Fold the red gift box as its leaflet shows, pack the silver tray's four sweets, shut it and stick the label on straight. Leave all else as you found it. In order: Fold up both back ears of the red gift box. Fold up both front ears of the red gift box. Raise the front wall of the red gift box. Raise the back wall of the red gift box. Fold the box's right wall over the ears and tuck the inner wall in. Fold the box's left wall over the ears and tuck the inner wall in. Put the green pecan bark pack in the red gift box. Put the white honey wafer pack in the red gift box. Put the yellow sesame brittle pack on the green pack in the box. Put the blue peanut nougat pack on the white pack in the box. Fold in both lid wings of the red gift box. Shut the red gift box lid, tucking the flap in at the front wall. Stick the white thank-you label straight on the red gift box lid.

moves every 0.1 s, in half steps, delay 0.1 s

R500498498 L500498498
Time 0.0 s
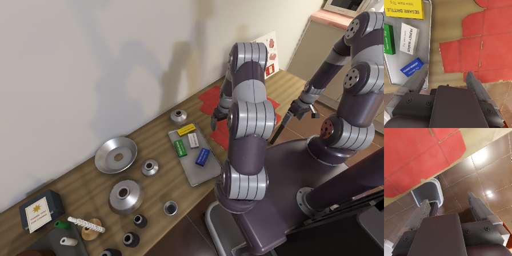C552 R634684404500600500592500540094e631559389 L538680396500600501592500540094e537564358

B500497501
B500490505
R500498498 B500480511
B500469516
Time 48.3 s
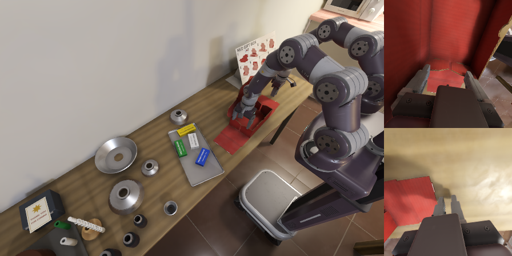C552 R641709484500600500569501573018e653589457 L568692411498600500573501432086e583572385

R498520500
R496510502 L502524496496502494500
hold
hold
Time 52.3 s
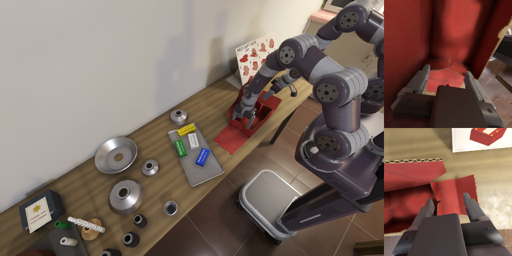C552 R615684458469590529569501572074e645565429 L568692411499600500573501432086e583573385

R476504482510498514500
R462512467500496512500
R458526465
R466540482502502500500
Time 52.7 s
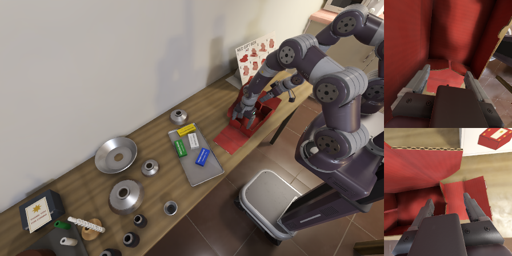C552 R609686453462587532568503573074e640568426 L568692411499600500573501432086e583573385

R478540496504504496500
R492524502
hold
hold
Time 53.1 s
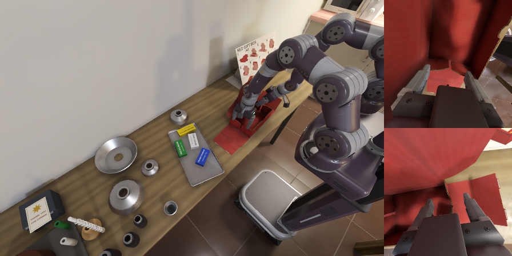C552 R607691452464587534570501572074e636573426 L568692411499600500573501432086e583573385

R498500500
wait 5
R496502502
R496504504
R496504504
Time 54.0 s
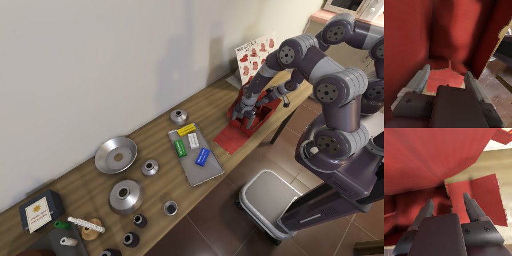C552 R606692453464587534570501572074e636574426 L568692411499600500573501432086e583573385

hold
hold
R516476510504500500500
R534456524506502502500
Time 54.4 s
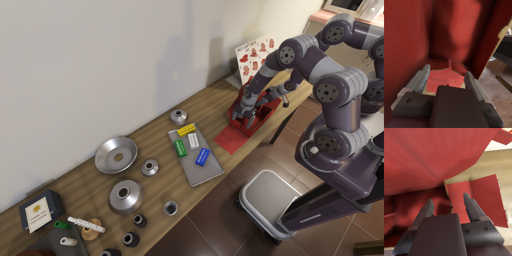C552 R608690453464586535570500572074e637572426 L568692411499600500573501432086e583573385

R555466549506502504500
R571492571506500504500
R581508581506500504500
R581510583506500504500
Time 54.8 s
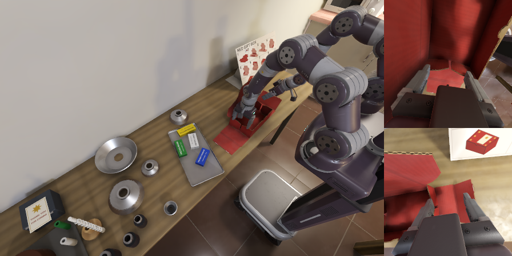C552 R621687465461584538570500572074e649570436 L568692411499600500573501432086e583573385

R581510581506502504500
R579512581506502504500
R573520575504502504500
R561530565504500502500
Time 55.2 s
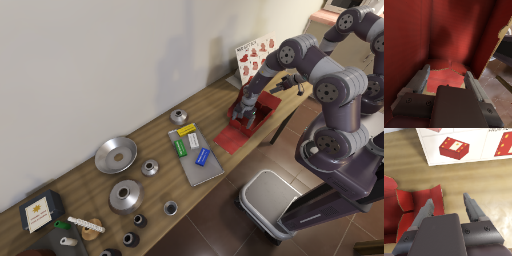C552 R637689481457581541570500572074e665575448 L568692411499600500573501432086e583573385

R537544540
R510552514
R494538496502502500500
R488518490
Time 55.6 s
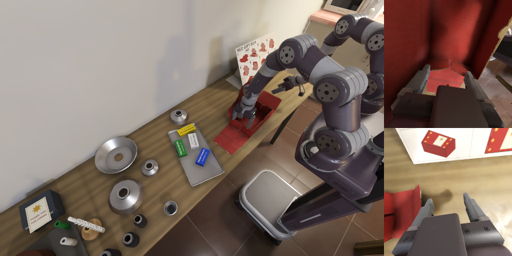C552 R642698486457580542570500572074e668584454 L568692411499600500573501432086e583573385

R484500484
R478492480
R472486474498500498500
R468482470496500496500
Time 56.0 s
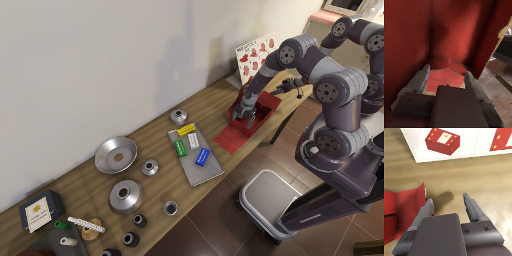C552 R638697482457580543570500571073e664582451 L568692411499600500573501432086e583573385

R466480466
R464482464496500496500
R459482463
R457478461496498496500
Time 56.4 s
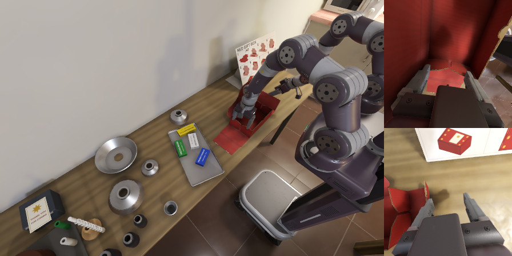C552 R631693475460582541570499571074e657577445 L568692411499600500573501432086e583573385

R457472459494498496500
R459468461494500494500
R474478474
hold
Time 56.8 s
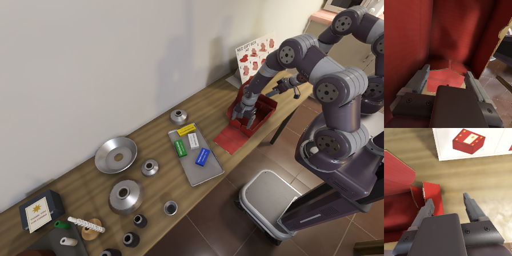C552 R624687468463585538570499571073e651570437 L568692411498600500573501432088e583573385

hold
hold
hold
L502522496496500494506
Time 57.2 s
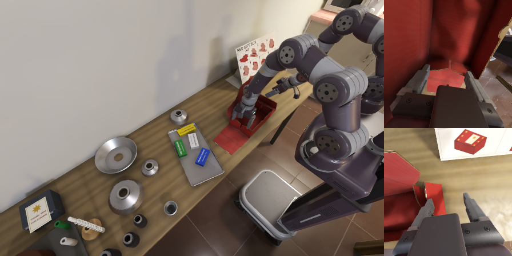C552 R624687467463585538570499571073e651570437 L568692411498600500573501432087e583572385

L500518496
hold
hold
hold
hold
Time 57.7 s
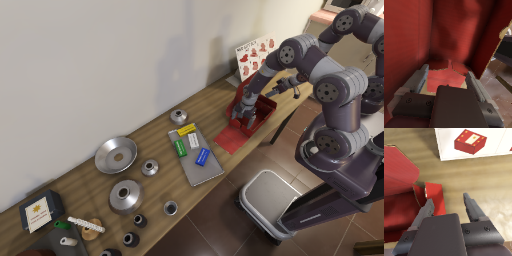C552 R624687468462585538570499571074e651570437 L568692411499600500573501432093e583572385

R490500492
R484502486
R486502488
R492502494
hold
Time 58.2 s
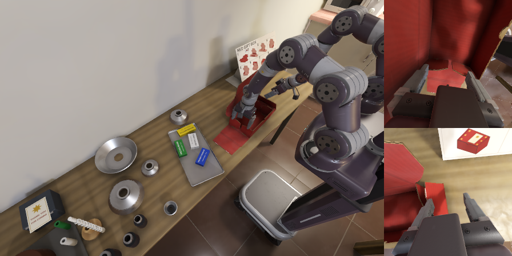C552 R622688466463585538570499571073e649571436 L568692411499600501573501432093e583572385

hold
hold
hold
R482504486488500506482
R468510472476500512500
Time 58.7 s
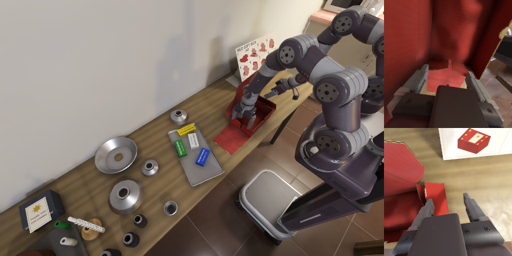C552 R621688465461585535570502571056e649571436 L568692411499600501573501432093e583572385

R464512468472498516500
R466510470474498520500
R468508470478500520500
R470508470486500514500
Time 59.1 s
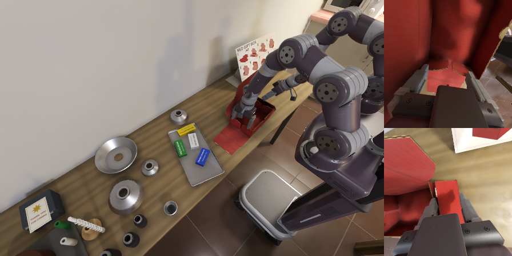C552 R614690458450584520568524569056e648573440 L568692411499600501573501432093e583572385

R468504472500500502500
R468500472512500488500
R470500474520500480500
R472504478522500478500
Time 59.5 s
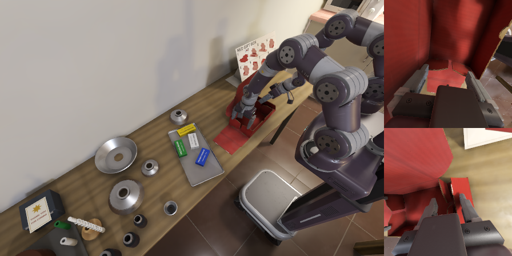C552 R609691453455586525569516570056e641573432 L568692411499600501573501432093e583572385

R478506486520500482500
R484506490514498486500
R490504496508498492500
hold
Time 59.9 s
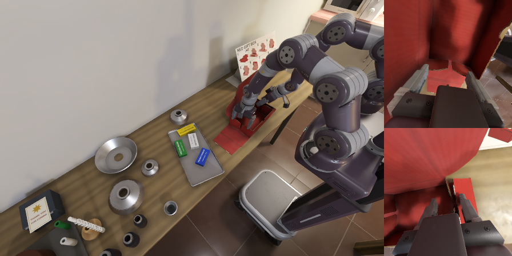C552 R606692451464587534570501572056e635573425 L568692411499600501573501432093e583572385

hold
hold
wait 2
R496500498
R496498498
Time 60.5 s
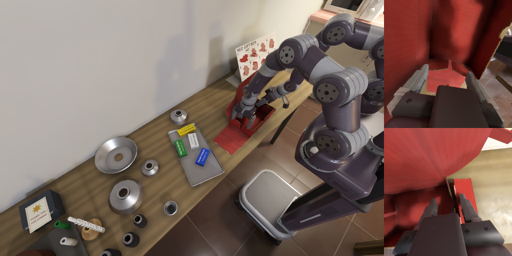C552 R606692451464587535570500572056e635573424 L568692411499600501573501432093e583572385

hold
R498500500
hold
R502498504498500502503
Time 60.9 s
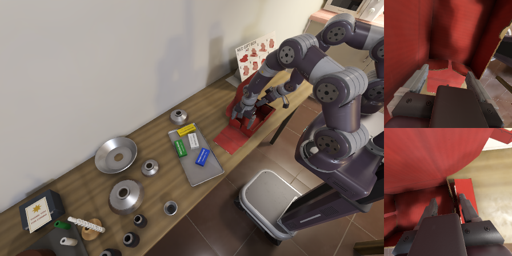C552 R605691451464587535570500572056e635573424 L568692411499600501573501432093e583572385

R518484522490500508500
R537470544482500518500
R551468557476500524500
R553474557474500524500
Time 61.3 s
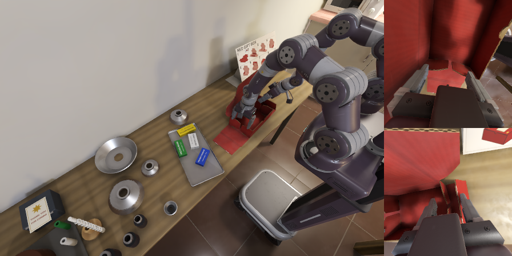C552 R612686458454585525569516571059e646569434 L568692411499600501573501432093e583572385

R551480553474500524500
R549486551474498524500
R547496549472498526500
R545504549472500526500
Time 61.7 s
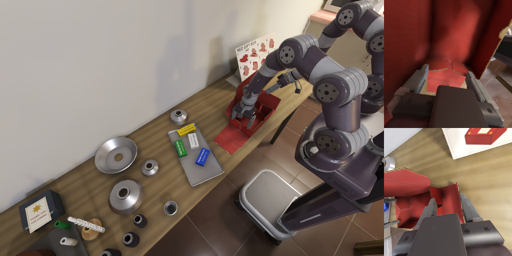C552 R622683469439578509563542565059e662570450 L568692411499600501573501432093e583572385

R547516549472500524500
R545528547474498524500
R539544539474498526500
R530558530474500524500
